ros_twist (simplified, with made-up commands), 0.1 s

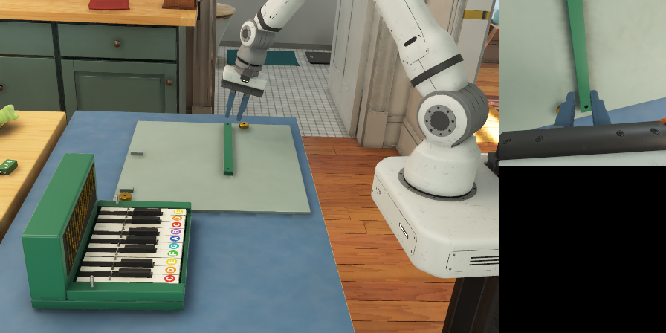R 455 -406 949, 23 -2 -97, 97 -11 23, 22. Camera 647 1046 1571, -15 -87 -47, -99 14 5

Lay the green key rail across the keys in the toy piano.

twist: {linear: {x: -0.001, y: 0.000, z: -0.005}, angular: {x: 0.00, y: 0.00, z: 0.00}}
gripper: {position: 0.022}
